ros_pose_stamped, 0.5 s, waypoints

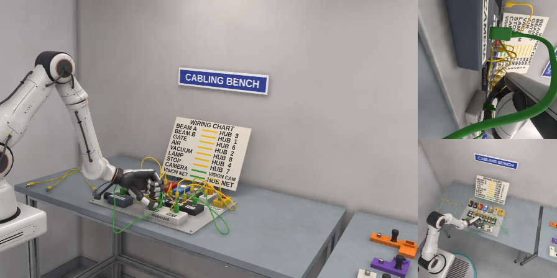R 602 -248 47, 4 -86 -52, 100 3 3, 1, tips 21 51 154, 26 82 157, 9 64 89, -14 61 79, -31 60 72. Base. Camera -624 -1128 671, 85 48 -22, 50 -87 6
pose: {position: {x: 0.6016, y: -0.2482, z: 0.0473}, orientation: {x: 0.614, y: 0.618, z: -0.332, w: 0.362}}
gripper: {position: 0.0010}
thumb: {thumb_x: 0.0206, thumb_y: 0.0506, thumb_z: 0.1538}
index: {index_x: 0.0255, index_y: 0.0818, index_z: 0.1570}
middle: {middle_x: 0.0092, middle_y: 0.0638, middle_z: 0.0888}
ring: {ring_x: -0.0144, ring_y: 0.0611, ring_z: 0.0791}
little: {little_x: -0.0314, little_y: 0.0596, little_z: 0.0719}
base: {forward: 0.0000, left: 0.0000, turn_left: 0.000}

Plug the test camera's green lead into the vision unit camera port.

pose: {position: {x: 0.5978, y: -0.2489, z: 0.0426}, orientation: {x: 0.613, y: 0.619, z: -0.335, w: 0.358}}
gripper: {position: 0.0105}
thumb: {thumb_x: 0.0245, thumb_y: 0.0417, thumb_z: 0.1556}
index: {index_x: 0.0253, index_y: 0.0919, index_z: 0.1568}
middle: {middle_x: 0.0093, middle_y: 0.0623, middle_z: 0.1000}
ring: {ring_x: -0.0143, ring_y: 0.0577, ring_z: 0.0925}
little: {little_x: -0.0303, little_y: 0.0564, little_z: 0.0811}
base: {forward: -0.0001, left: 0.0000, turn_left: 0.000}
